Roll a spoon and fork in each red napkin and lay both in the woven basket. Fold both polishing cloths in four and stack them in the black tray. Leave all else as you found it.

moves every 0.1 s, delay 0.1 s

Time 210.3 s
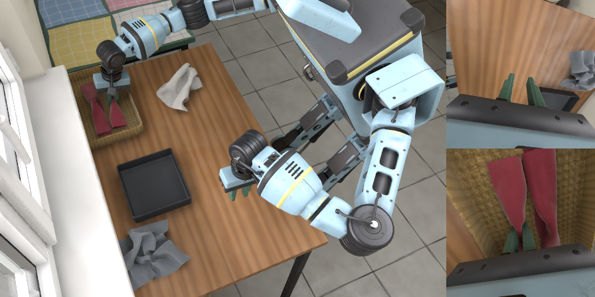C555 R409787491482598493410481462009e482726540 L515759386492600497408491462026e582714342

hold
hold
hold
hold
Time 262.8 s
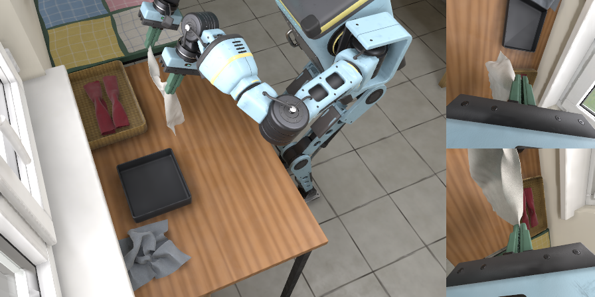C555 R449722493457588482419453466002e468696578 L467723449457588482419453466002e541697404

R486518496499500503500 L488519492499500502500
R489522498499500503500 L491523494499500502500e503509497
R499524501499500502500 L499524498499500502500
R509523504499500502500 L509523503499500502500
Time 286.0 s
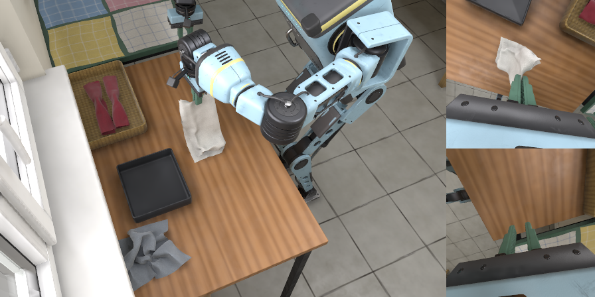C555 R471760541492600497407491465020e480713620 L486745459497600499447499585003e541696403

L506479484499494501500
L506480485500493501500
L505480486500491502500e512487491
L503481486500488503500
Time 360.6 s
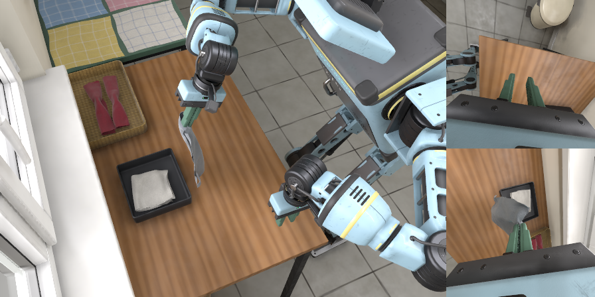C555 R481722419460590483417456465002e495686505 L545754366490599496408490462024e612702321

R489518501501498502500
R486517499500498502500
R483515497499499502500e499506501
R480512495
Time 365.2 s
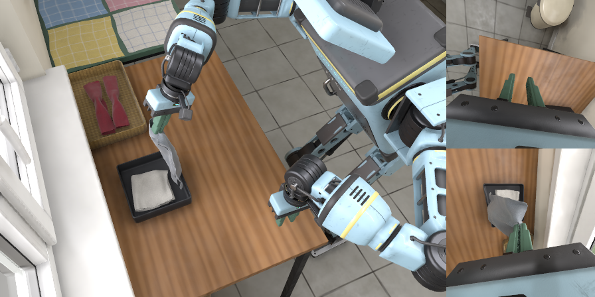C555 R462720412460590483428457446002e497686498 L545754366490599496408490462024e612702321

R498498499
hold
hold
hold
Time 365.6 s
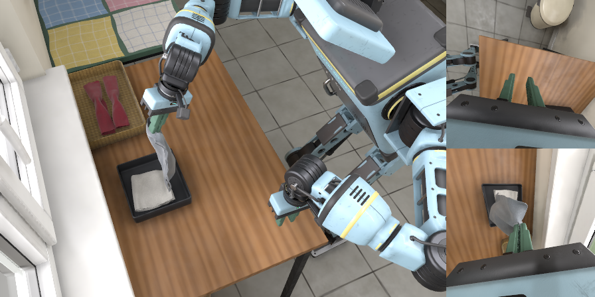C555 R461719412460590483428457446002e498685497 L545754366490599496408490462024e612702321

hold
hold
hold
hold
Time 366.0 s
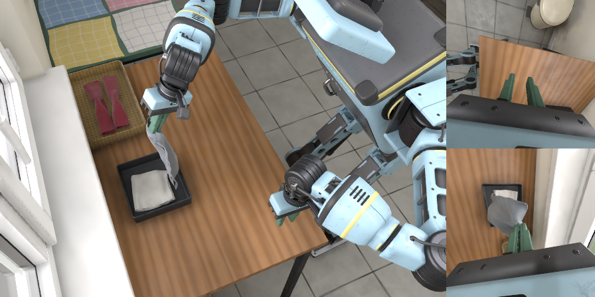C555 R461719412460590483428457446002e498685497 L545754366490599496408490462024e612702321

hold
hold
hold
hold
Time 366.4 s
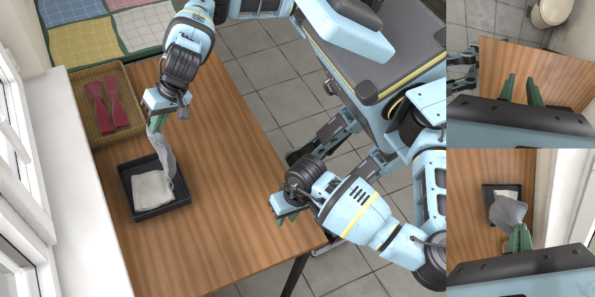C555 R461719412460590483428457446002e498685497 L545754366490599496408490462024e612702321

hold
hold
hold
hold
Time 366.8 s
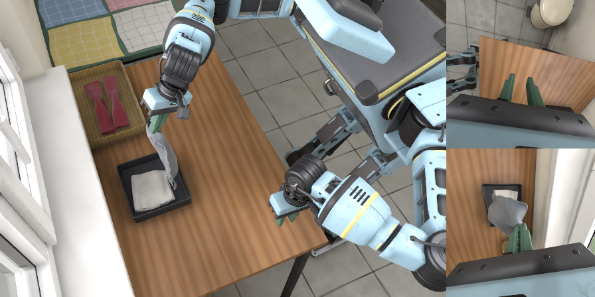C555 R461719412460590483428457446002e498685497 L545754366490599496408490462024e612702321

hold
hold
hold
hold
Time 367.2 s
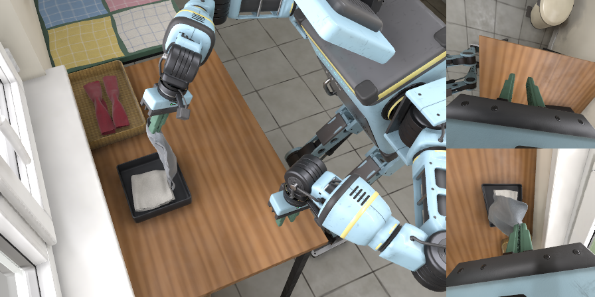C555 R461719412460590483428457446002e498685497 L545754366490599496408490462024e612702321

hold
hold
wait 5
R495500498
R490501495
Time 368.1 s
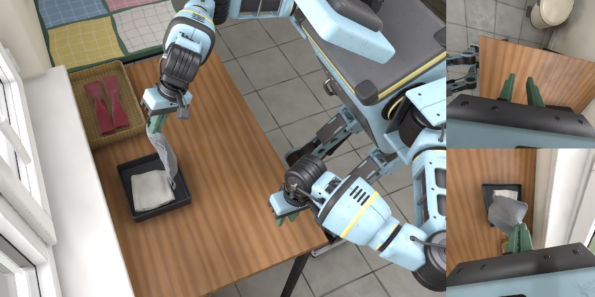C555 R461719412460590483428457446002e498685497 L545754366490599496408490462024e612702321

R487504493
R487507493
R490512496e501503496
R494516498499501502500
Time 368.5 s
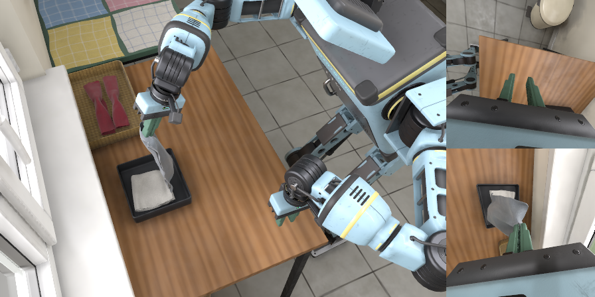C555 R457721409460590483428457446002e499686493 L545754366490599496408490462024e612702321

R494517499498503502500
R492517498497504501500
R489516497497504501500
R487515497497504502500
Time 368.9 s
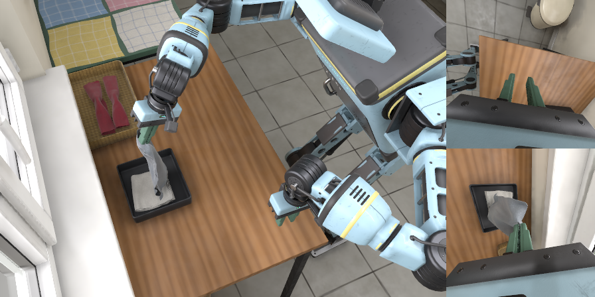C555 R453727408458589482427455449002e498690493 L545754366490599496408490462024e612702321

R488515497497504502500
R488515496497504502500
R488515496497504502500
R489515497497503502500
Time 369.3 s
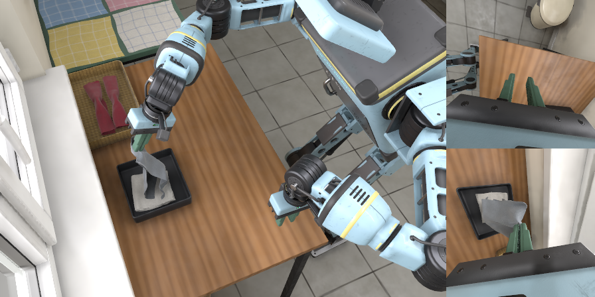C555 R448734407454587481425451456002e498694491 L545754366490599496408490462024e612701321

R489516497497503501500
R490517497497504501500
R490516497496504502500
R491517497497504502500
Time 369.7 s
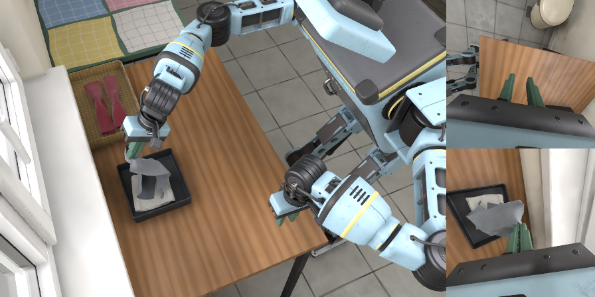C555 R443741405452585480424448462002e499698489 L545754366490599496408490462024e612701321

R491518498497504502500
R493516497497503502500
R494514499497502501500
R496510499498502501500e500503498
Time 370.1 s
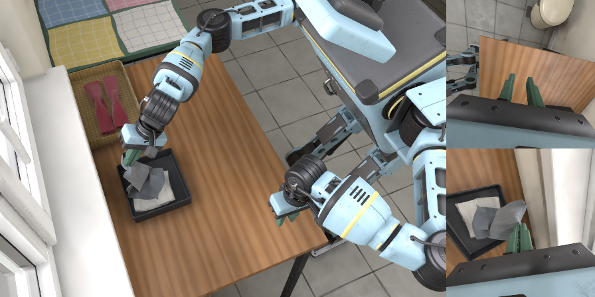C555 R440748404448583478423444469002e499703488 L545754366490599496408490462024e612701321

R498506499
hold
R500500500
hold
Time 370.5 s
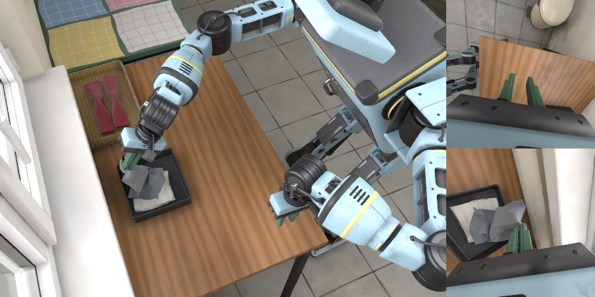C555 R439751404447582478423443471002e499704487 L545754366490599496408490462024e612702321

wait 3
R503493501500500499500
R506485502501499499500
R510477504502497498500
R512473505503497497500
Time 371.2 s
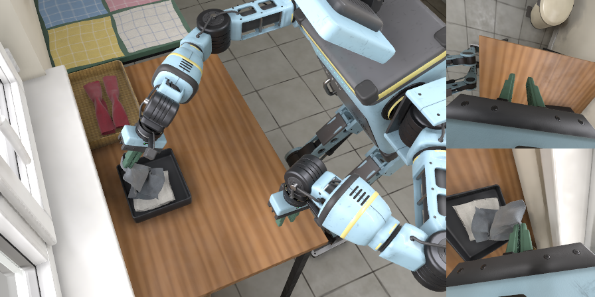C555 R440748404448582478423443470002e499702488 L544754366490599496408490462024e612702321

R513470505504497497500
R513470504504496497500
R512468505504496498500
R512466506504495498500e501477504
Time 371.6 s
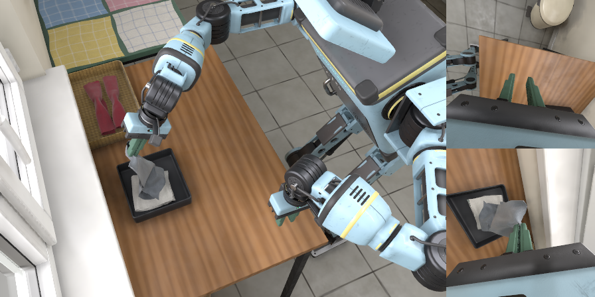C555 R445736406452586480422448464002e498696491 L545754366490599496408490462024e612702321

R512467506504495498500
R512471507504494498500
R513480507505492499500
R513486509506490499500
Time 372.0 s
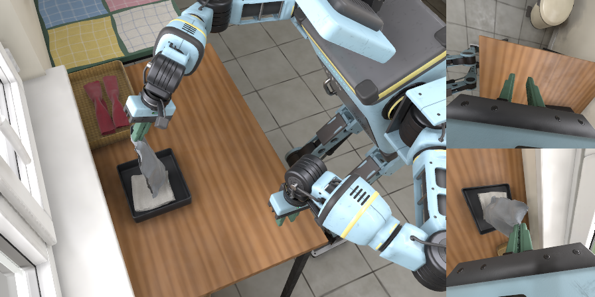C555 R450722409456588481424453455002e499687493 L545754366490599496408490462024e612702321

R514490513506488499500
R515492516506487498500
R516494519507486498500
R516495520507486499500
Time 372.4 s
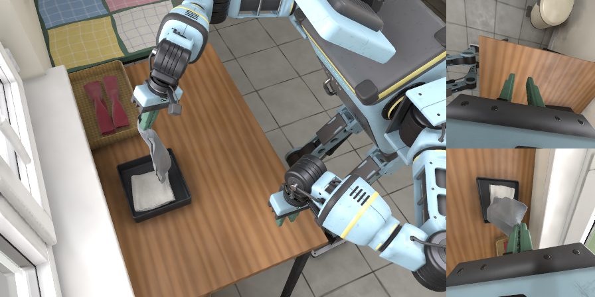C555 R456718414461590482432458439002e497685498 L545754366490599496408490462024e612702321

R515496522507486499500
R515496522507486498500
R514497522508487498500e499495520
R514499521507487499500e499495519
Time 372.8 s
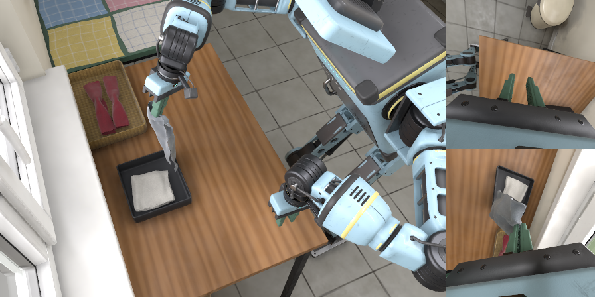C555 R463716424466593484446467422002e496683507 L545754366490599496408490462024e612702321

R514500521506486498500
R513501521506486498500
R513501521505486497500
R513502521505485497500
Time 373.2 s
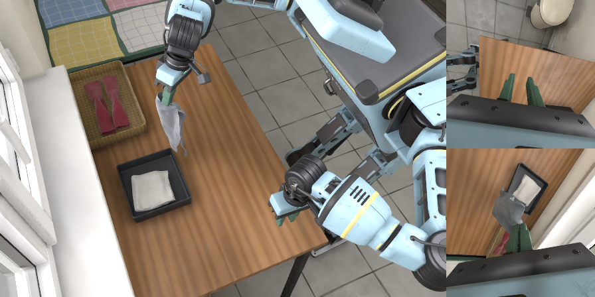C555 R469715433471595487463476410002e495682515 L545754366490599496408490462024e612702321

R513502522505485497500
R513503522505486498500
R512504522505486497500
R511504522505486497500
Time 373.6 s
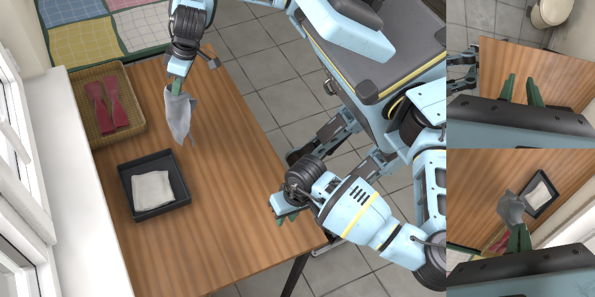C555 R474716442477597488482484403002e495684524 L545754366490599496408490462024e612702321

R511504521505486497500
R511505520505486498500e502500515
R510506519505485498500e502501514
R509506518505486497500e502502514
